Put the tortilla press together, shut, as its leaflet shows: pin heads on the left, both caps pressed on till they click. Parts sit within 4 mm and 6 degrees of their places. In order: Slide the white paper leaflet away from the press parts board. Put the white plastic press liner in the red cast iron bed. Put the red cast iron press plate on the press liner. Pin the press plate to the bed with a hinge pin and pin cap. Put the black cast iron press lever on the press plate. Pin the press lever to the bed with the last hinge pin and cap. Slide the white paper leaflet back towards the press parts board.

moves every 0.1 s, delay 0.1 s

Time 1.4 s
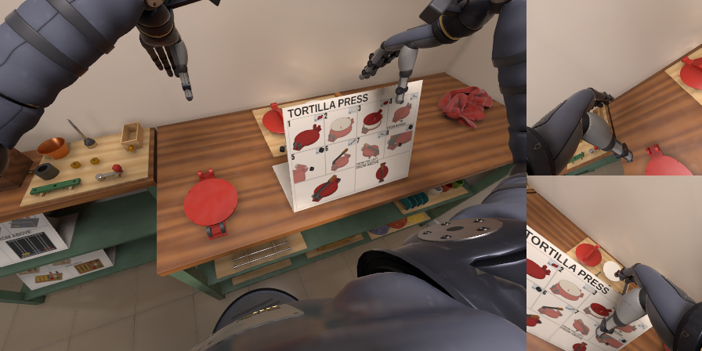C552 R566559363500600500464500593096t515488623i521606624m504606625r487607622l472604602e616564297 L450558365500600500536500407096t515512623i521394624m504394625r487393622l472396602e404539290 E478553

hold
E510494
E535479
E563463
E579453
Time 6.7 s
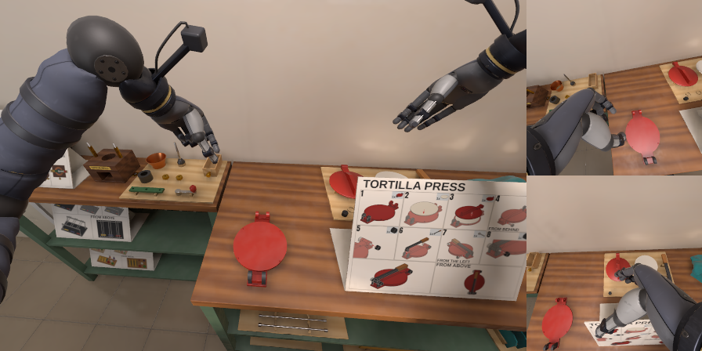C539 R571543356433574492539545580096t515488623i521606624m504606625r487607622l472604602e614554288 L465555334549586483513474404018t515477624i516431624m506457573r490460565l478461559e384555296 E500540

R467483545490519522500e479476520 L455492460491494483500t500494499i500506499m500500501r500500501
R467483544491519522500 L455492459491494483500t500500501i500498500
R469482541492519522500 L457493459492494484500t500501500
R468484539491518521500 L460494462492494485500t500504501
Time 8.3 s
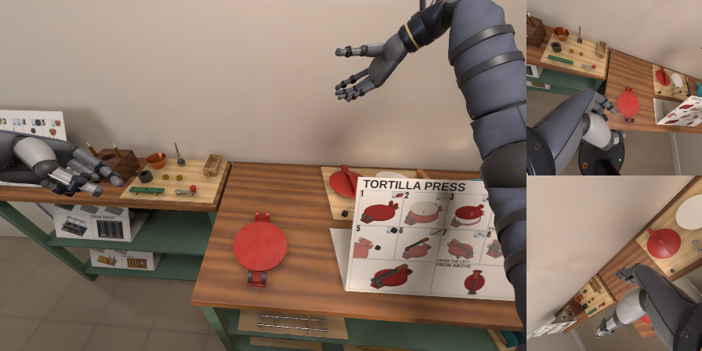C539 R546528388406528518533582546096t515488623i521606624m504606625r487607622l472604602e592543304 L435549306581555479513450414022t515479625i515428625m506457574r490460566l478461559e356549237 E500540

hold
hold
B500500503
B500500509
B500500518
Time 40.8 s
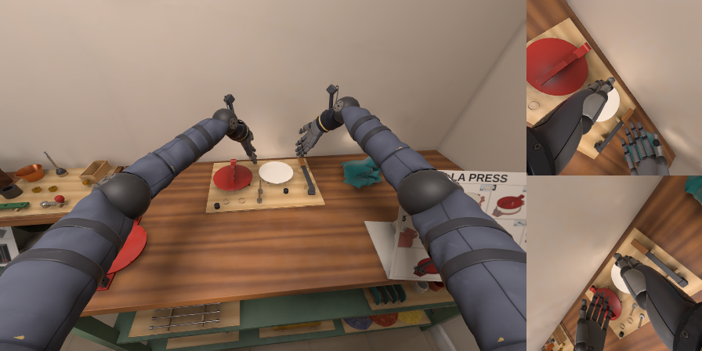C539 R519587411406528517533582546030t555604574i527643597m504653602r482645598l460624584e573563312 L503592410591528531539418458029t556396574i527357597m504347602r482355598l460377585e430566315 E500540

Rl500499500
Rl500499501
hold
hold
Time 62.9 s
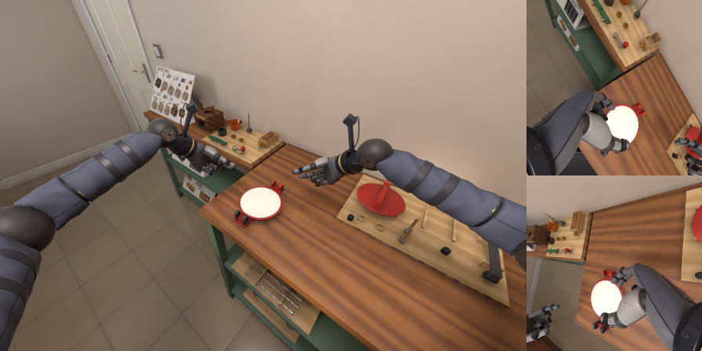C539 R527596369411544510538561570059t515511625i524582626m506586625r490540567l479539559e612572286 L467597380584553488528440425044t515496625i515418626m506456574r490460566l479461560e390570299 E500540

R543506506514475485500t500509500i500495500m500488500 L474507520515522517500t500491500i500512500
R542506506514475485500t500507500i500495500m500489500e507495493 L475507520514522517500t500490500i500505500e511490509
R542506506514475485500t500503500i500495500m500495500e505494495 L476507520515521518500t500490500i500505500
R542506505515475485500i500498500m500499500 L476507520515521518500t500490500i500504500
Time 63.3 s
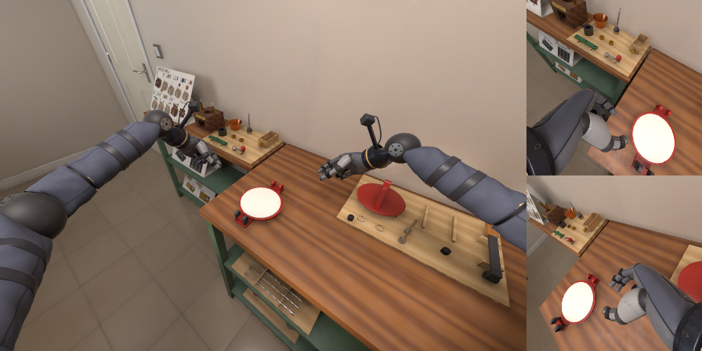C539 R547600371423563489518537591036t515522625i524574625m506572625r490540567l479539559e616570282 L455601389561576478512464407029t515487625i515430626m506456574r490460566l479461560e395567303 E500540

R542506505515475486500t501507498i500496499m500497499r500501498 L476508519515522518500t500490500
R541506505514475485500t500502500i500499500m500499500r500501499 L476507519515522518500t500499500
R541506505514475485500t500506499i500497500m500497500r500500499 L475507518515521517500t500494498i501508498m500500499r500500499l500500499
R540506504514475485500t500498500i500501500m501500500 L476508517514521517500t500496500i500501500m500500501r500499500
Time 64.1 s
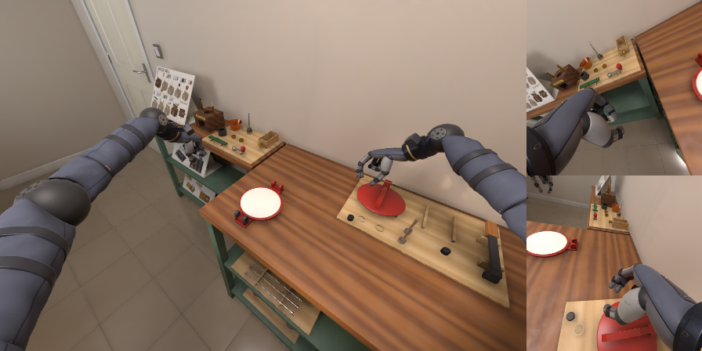C539 R589607375476596484449502586032t515524624i524570625m506570625r490540566l479539559e614569284 L432609406503600497457499409003t516468623i516443623m506457572r490460565l478461558e404564309 E500540

R538506503514476486500 Lt499505501m500500502
R534506502512479487500
R528505501510483490500
R517503501506489494500
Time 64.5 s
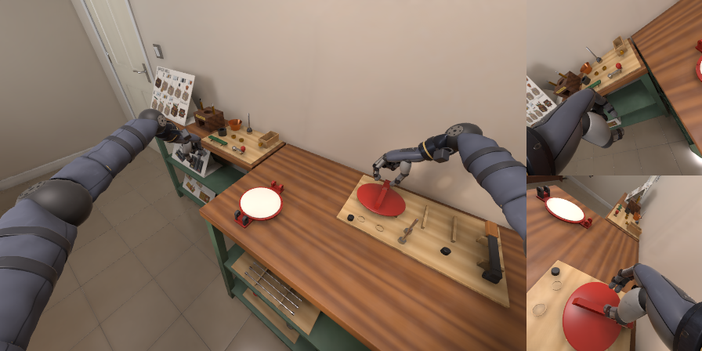C539 R604610376497600498425499566032t515524624i524570625m506570625r490540566l479539559e612568287 L431609407500600500455500411012t515473624i515435625m506456574r490460566l478461560e404564309 E500540

R507501500502496497500 Li500499500
R501500500
hold
R500500500500500500500
hold
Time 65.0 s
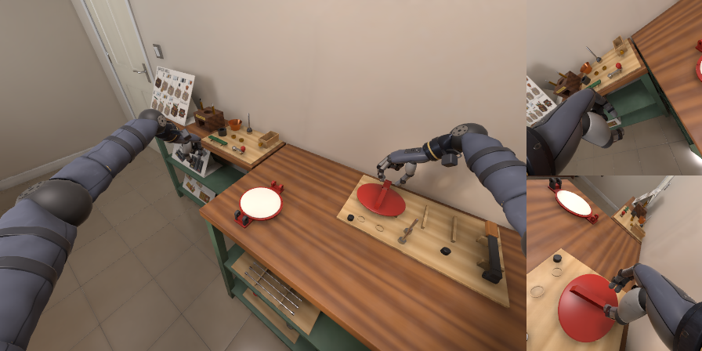C539 R606610376500600500423500563032t515524624i524570625m506570625r490540566l479539559e612568287 L431609407500600500455500411013t515473624i515434625m506456574r490460566l478461560e404564309 E500540

R500504500
R500519500e499505501
R501532501e496510501
R501533501e496510501
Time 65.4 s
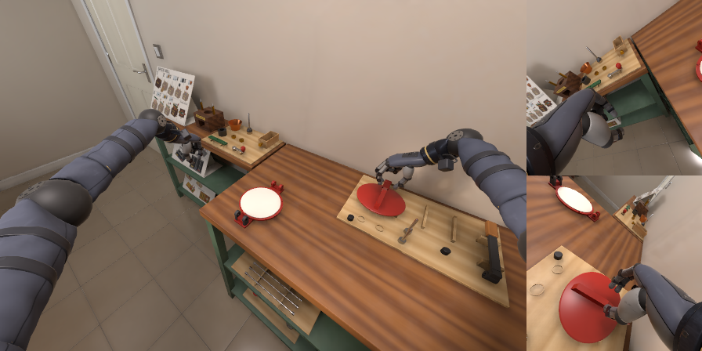C539 R607616376500600500422500563032t515524624i524570625m506570625r490540566l479539559e612569287 L431609407500600500455500411013t515473624i515434625m506456574r490460566l478461560e404564309 E500540

R500528500500500499500e496510501
R500518500
R500510499
R500504500
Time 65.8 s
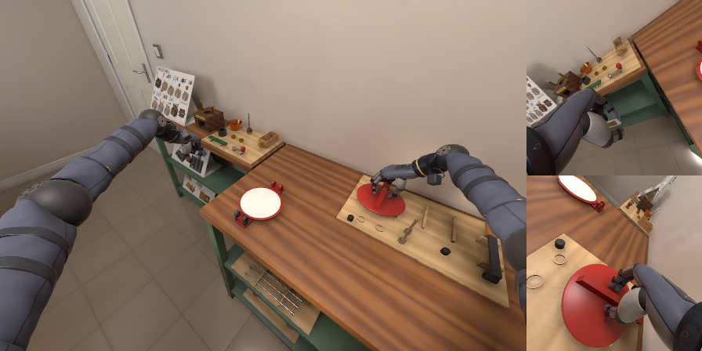C539 R607627377501600500423500563032t515524624i524570625m506570625r490540566l479539559e610573288 L431609407500600500455500411013t515473624i515434625m506456574r490460566l478461560e404564309 E500540

hold
hold
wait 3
R499499499
hold
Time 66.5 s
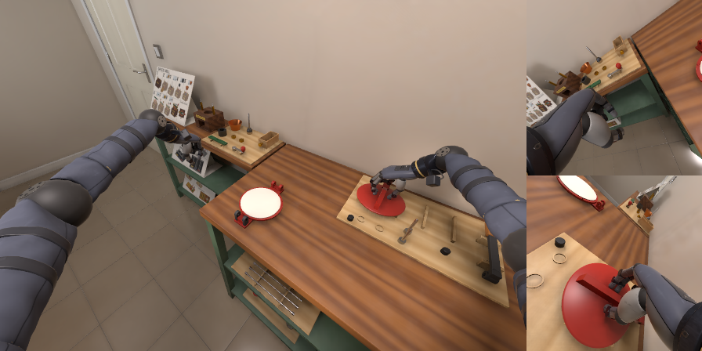C539 R607627377501600500423500563032t515524624i524570625m506570625r490540566l479539559e610574288 L431609407500600500455500411013t515473624i515434625m506456574r490460566l478461560e404564309 E500540

hold
R500500500t500501500
Rt500505500i500495500m500495500
hold
Ri500495500
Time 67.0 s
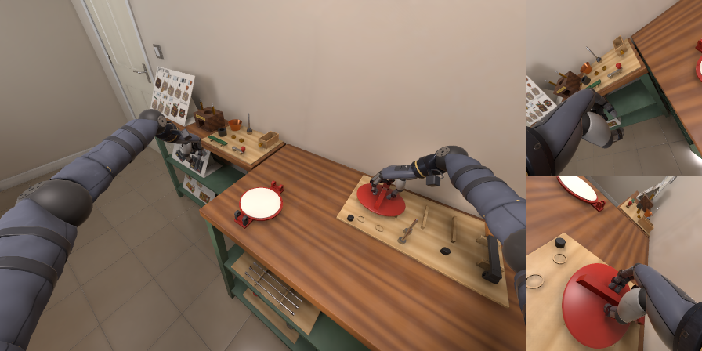C539 R607627377501600500423501563025t515527624i524567625m506567625r490540566l479539559e610574288 L431609407500600500455500411013t515473624i515434625m506456574r490460566l478461560e404564309 E500540

Rt500504500i500495500m500495500
Ri500495500m500495500
Rt500503500i500495500
Rt500504500i500495500m500495500
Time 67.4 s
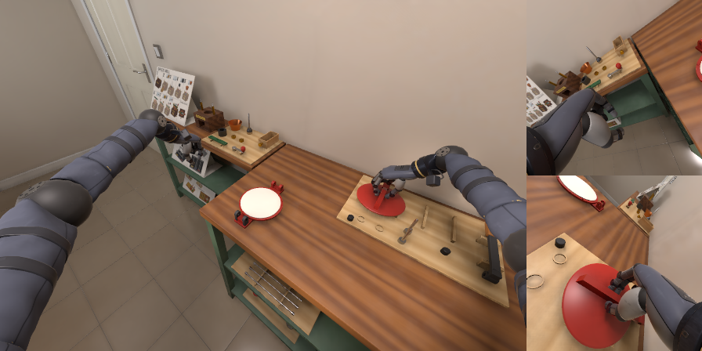C539 R606627377501600500423500563015t515531624i524561625m506561625r490540566l479539559e610574288 L431609407500600500455500411013t515473624i515434625m506456574r490460566l478461560e404564309 E500540

Ri500495500m500495500
Rt500504500i500499500m500495500
Rt500507498i499496498m500497498
Rt502521492i498490496m500491495r500501498l500501498
Rt504533484i497483493m499485491r500500497l501500497
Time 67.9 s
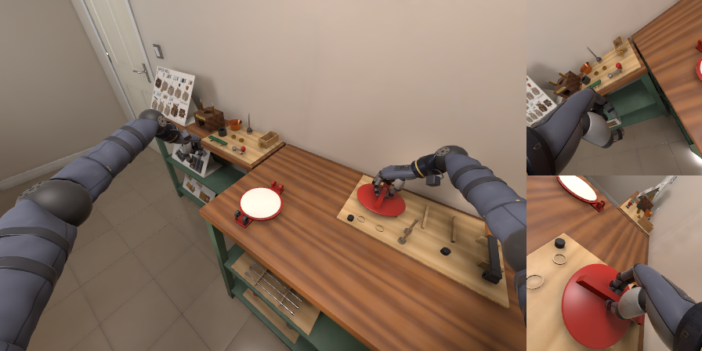C539 R606627377501600500423501563010t515534624i524558625m506558625r490540565l479539559e610574288 L431609407500600500455500411013t515473624i515434625m506456574r490460566l478461560e404564309 E500540

Rt504535482i497482492m499484491l501500497
Rt504534483i496481492m498483491r500500497l501501498
Rr500500497l501501498
Rl500500498
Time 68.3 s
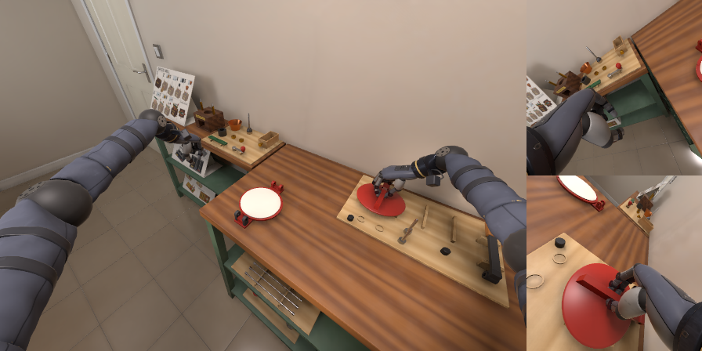C539 R606627377501600500423500563008t515535624i524558625m500558624r490540562l479540555e610574288 L431609407500600500455500411013t515473624i515434625m506456574r490460566l478461560e404564309 E500540

Rm505483491r500500497l501499499
Rl502497501
hold
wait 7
R500496500 L486500495500498500500
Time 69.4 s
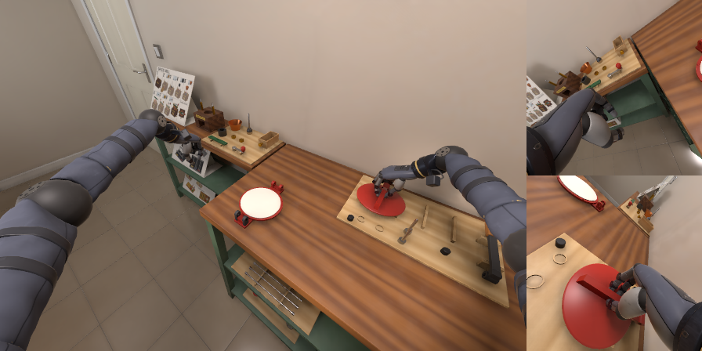C539 R606627377501600500422500563008t515535624i523558625m501558625r490540559l480537555e610574288 L431609407500600500455500411013t515473624i515434625m506456574r490460566l478461560e404564309 E500540

R500491500 L473500489500496500500
R500483500 L469499487500495499500
R499473500 L473498489500496499500
R496460500 L483498492e488496493
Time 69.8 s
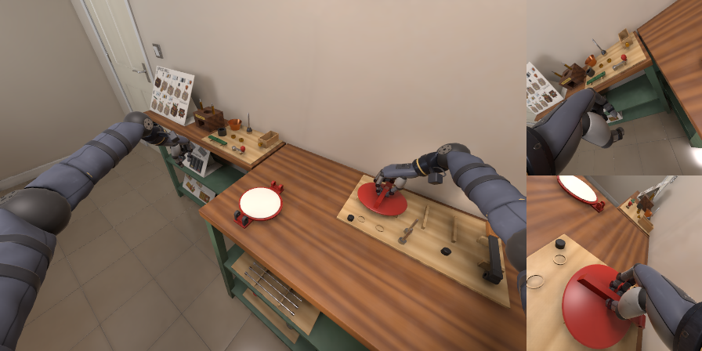C539 R606623376501600500423501563008t516535624i524558626m501556624r490540559l480537555e610572287 L419609402500600500460500408013t515473624i515434625m506456574r490460566l478461560e394566303 E500540

R491451498 Le495496497
R476460498501499500500
R462475497500498500500
R454488496500497500500e502499498
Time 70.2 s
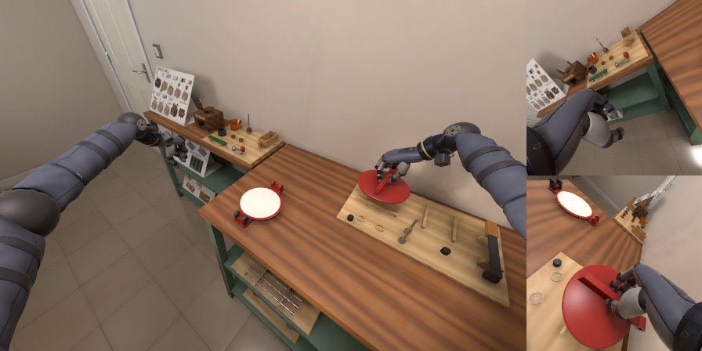C539 R597609376501600500422501562008t517535624i523558626m501556624r490540559l480537555e613568286 L418609402500600500461500408013t515473624i515434625m506456574r490460566l478461560e393564302 E500540

R452492496500497500500e500500499
R452494496e497502503
R452494496500498501500e494503506
R453493496501497501500e493503507
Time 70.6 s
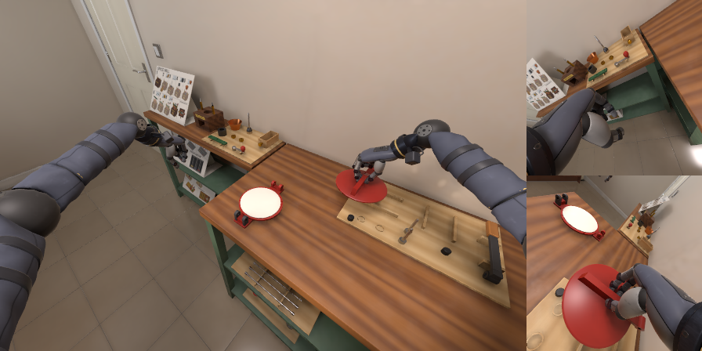C539 R576608375501600500419501559008t517535624i524558626m501556624r490540559l480537555e612569286 L418609402500600500461500408013t515473624i515434625m506456574r490460566l478461560e393564302 E500540

R452494496501497500500e491501510
R452494496500498500500e490500510
R452494496500498501500e488500512
R453493497501497500500e486500513
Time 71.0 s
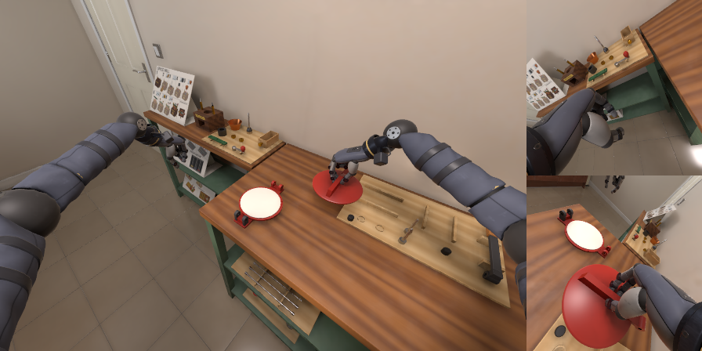C539 R555608374500600500417500556008t517535624i524558626m501556624r490540559l480537555e607570291 L418609402500600500461500408013t515473624i515434625m506456574r490460566l478461560e393564302 E500540

R453494496500497500500e484500514
R453494496500498500500e482500515
R452494496500498500500e480500515
R452493496501497501500e479500515
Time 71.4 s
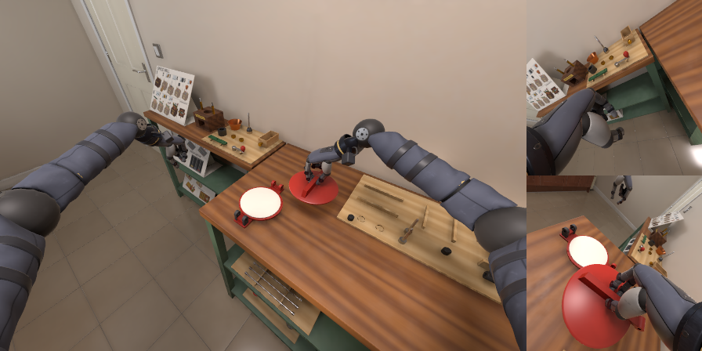C539 R534608373501600500415501553008t517535624i524558626m501556624r490540559l480537555e599570297 L418609402500600500461500408013t515473624i515434625m506456574r490460566l478461560e393564302 E500540

R453494496501497501500e477499516
R454494496500498500500e475499515
R453494496500498500500e473498515
R453494496500497500500e471497515
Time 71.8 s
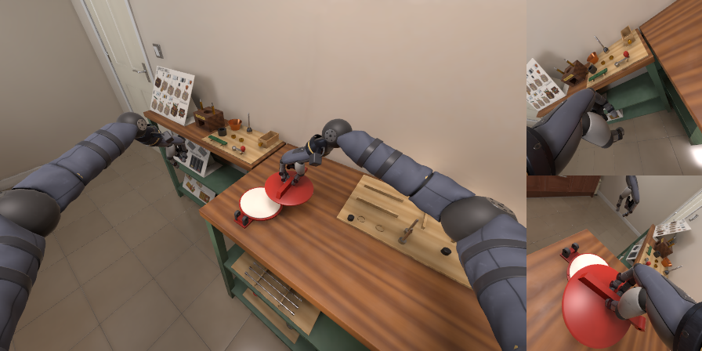C539 R513607372500600500413500549008t517535624i524558626m501556624r490540559l480537555e588571304 L418609402500600500461500408013t515473624i515434625m506456574r490460566l478461560e393564302 E500540

R453495495500497500500e470497514
R453494496501498500500e468497513
R453494496501498500500e467497511
R454494495501497500500e466496510
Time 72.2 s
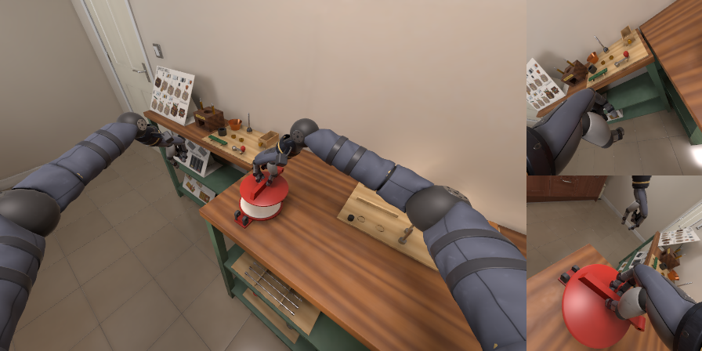C539 R493607371501600500411500546008t517535624i524558626m501556624r490540559l480537555e574570310 L418609402500600500461500408013t515473624i515434625m506456574r490460566l478461560e394564302 E500540

R453494495e464495509
R453493496500498501500e462495507
R453493496500497501500e460494505
R454494496e459493503
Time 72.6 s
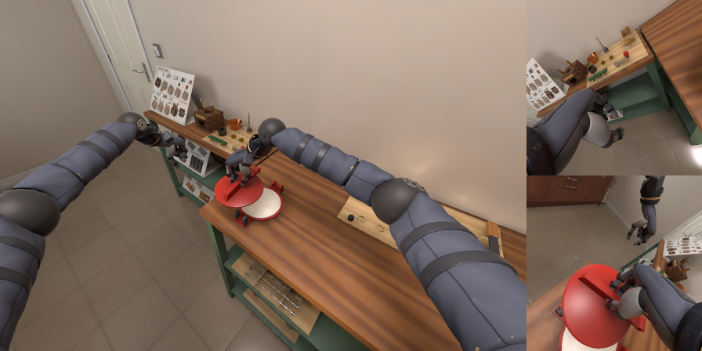C539 R472607370500600500409500542008t517535624i524558626m501556624r490540559l480537555e557568314 L418609402500600500461500408013t515473624i515434625m506456574r490460566l478461560e394564302 E500540

R454495495501498500500e458492501
R458494495501497500500e461486500
R465494496e467482499
R481494498e482487499
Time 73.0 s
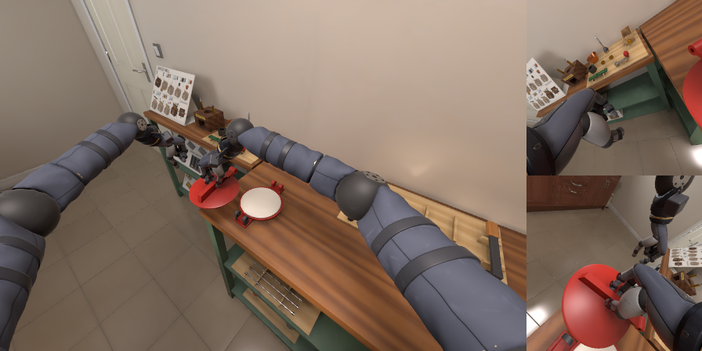C539 R455606369500600500408500539008t517535624i524558626m501556624r490540559l480537555e543565314 L418609402500600500461500408013t515473624i515434625m506456574r490460566l478461560e394564302 E500540

R495495498e495494500
Re500498501
hold
hold
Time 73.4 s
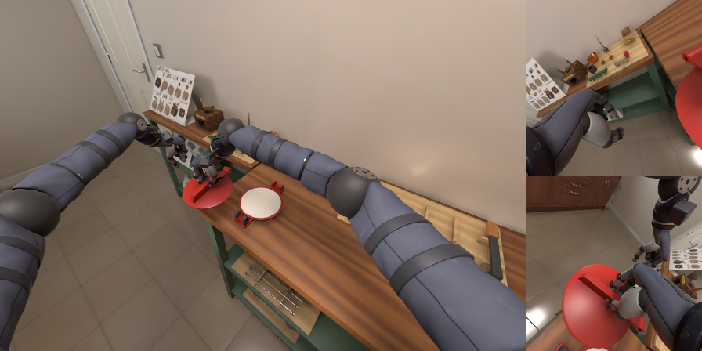C539 R451606369500600500408500539008t517535624i524558626m501556624r490540559l480537555e537563314 L418609402500600500461500408013t515473624i515434625m506456574r490460566l478461560e394564302 E500540

hold
hold
R501494498 L501498498
R502493498 L501497497
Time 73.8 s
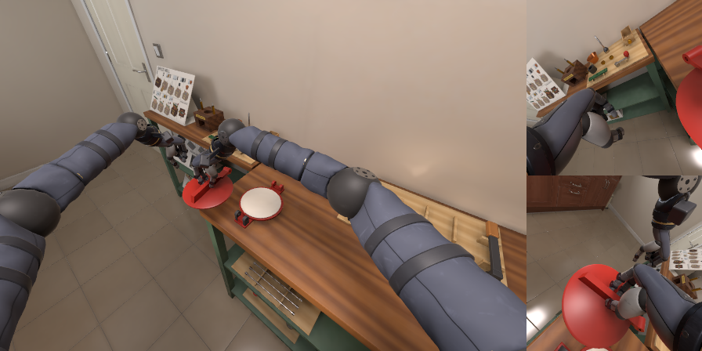C539 R452606369500600500408500539008t517535624i524558626m501556624r490540559l480537555e538563314 L418609402500600500461500408013t515473624i515434625m506456574r490460566l478461560e394564302 E500540

hold
hold
hold
hold
B500500496
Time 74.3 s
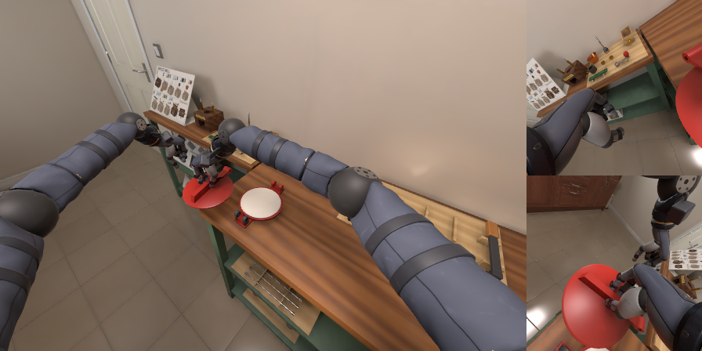C539 R452606369500600500408500539008t517535624i524558626m501556624r490540559l480537555e538563314 L418609402500600500461500408013t515473624i515434625m506456574r490460566l478461560e393564302 E500540

B500500484
B500500466
R504495500 L504498499 B500500451
L506498500 B500500441
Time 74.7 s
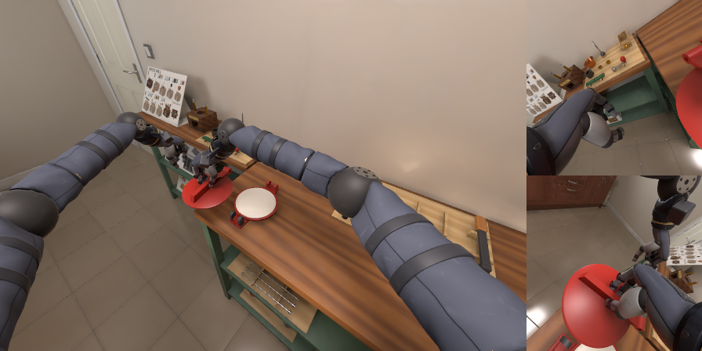C539 R452606369500600500408500539008t517535624i524559626m501556624r490540559l480537555e541563313 L418609402501600500461500408013t515473624i515434625m506456574r490460566l478461560e396564304 E500540

B500500439
R502494497 B500500444
B500500455
R497494497 B500500471
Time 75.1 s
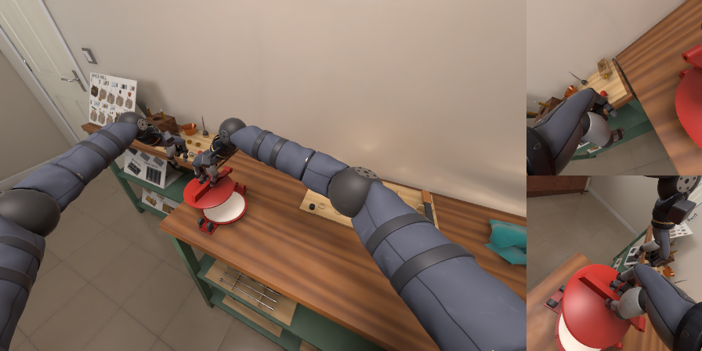C540 R452606369500600500408500539008t517535624i524558626m501556624r490540559l480537555e540563313 L418609402500600499461500408013t515473624i515434625m506456574r490460566l478461560e394564303 E500540

L497499497
R496495497 L496499497
hold
hold
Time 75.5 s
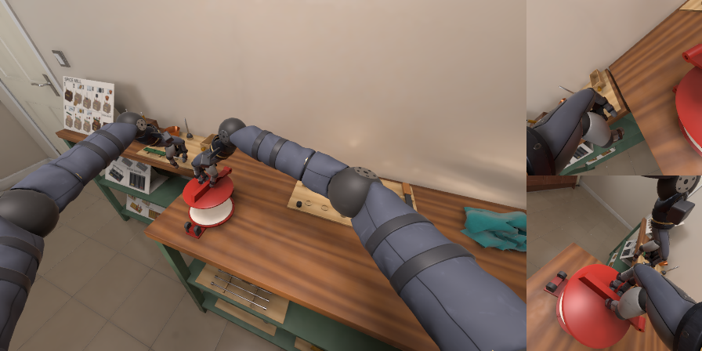C539 R451606369500600500408500539008t517535624i524558626m501556624r490540559l480537555e538563314 L418609401500600500461500408013t515473624i515434625m506456574r490460566l478461560e393564302 E500540

hold
L503498499
hold
hold
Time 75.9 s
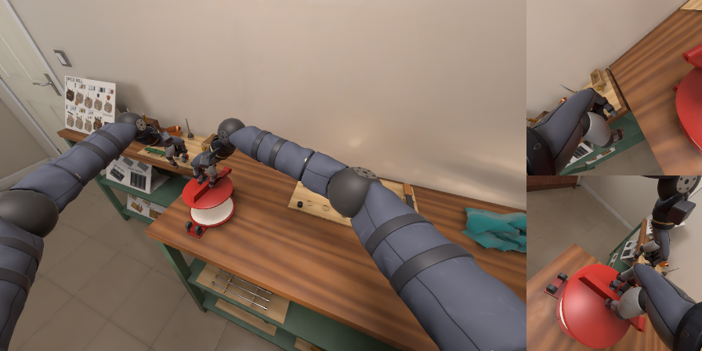C539 R451606369500600500408500539008t517535624i524558626m501556624r490540559l480537555e538563314 L418609401500600500461500408013t515473624i515434625m506456574r490460566l478461560e393564302 E500540

R500498498500499501500 L500501498
R502511498501496505500e509510500 L501514498
R504525499502493509500e515516500 L502527499
R505527500502492510500e514515500 L502528500
